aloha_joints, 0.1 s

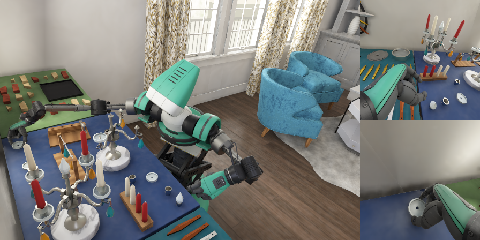R joints 96 57 -45 55 47 -70 56, 728 -587 19, 30 18 -94, 51 -86 0, 32, tips 15 14 125, 15 78 126, 7 44 70, -9 40 62, -21 39 56. L joints 84 69 -14 82 111 -94 21, 552 370 202, -13 -68 -72, -98 19 0, 14, tips 15 -26 124, 16 -68 126, 6 -43 74, -10 -40 66, -21 -39 59. Torso joints 60. Base. Camera 1167 648 891, -73 -44 -52, -56 82 9
[1.465, 1.208, -0.248, 1.433, 1.938, -1.647, 0.359, 0.15, 0.015, -0.026, 0.124, 0.016, -0.068, 0.126, 0.006, -0.043, 0.074, -0.010, -0.040, 0.066, -0.021, -0.039, 0.059, 1.675, 0.994, -0.778, 0.952, 0.815, -1.220, 0.980, 0.33, 0.015, 0.014, 0.125, 0.015, 0.078, 0.126, 0.007, 0.044, 0.070, -0.009, 0.040, 0.062, -0.021, 0.039, 0.056, 0.060, 0.000, 0.000, 0.000]

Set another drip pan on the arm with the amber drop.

[1.464, 1.209, -0.247, 1.434, 1.939, -1.647, 0.358, 0.16, 0.015, -0.026, 0.124, 0.015, -0.068, 0.126, 0.006, -0.044, 0.074, -0.010, -0.040, 0.066, -0.021, -0.039, 0.059, 1.703, 1.002, -0.763, 0.966, 0.842, -1.252, 0.913, 0.18, 0.016, 0.033, 0.122, 0.016, 0.060, 0.123, 0.007, 0.044, 0.067, -0.010, 0.040, 0.059, -0.020, 0.039, 0.055, 0.060, 0.000, 0.000, 0.000]
